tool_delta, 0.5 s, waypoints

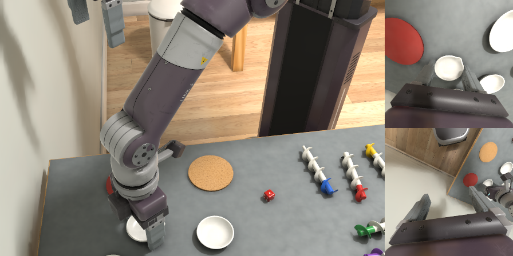R -164 377 624, 0 100 0, 70 0 -71, 94. L -87 633 387, 0 100 1, 62 1 -79, 64. Camera 647, 0 71 71, 100 0 0

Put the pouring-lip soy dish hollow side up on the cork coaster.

R500501500 L500500477499501499497
